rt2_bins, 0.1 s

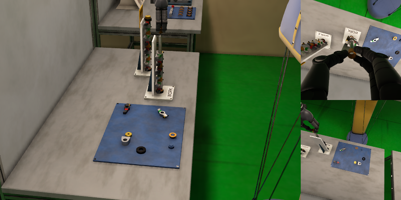R 638 -499 370, 0 0 -100, -8 100 0, 14, tips 0 -19 176, 15 17 178, -15 18 178. Base. Camera 667 1321 1022, 1 -86 -51, -100 -1 0

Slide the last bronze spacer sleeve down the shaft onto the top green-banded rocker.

0 128 128 124 128 128 128 254 128 128 128 128 128 128 128 128 128 128 128 128
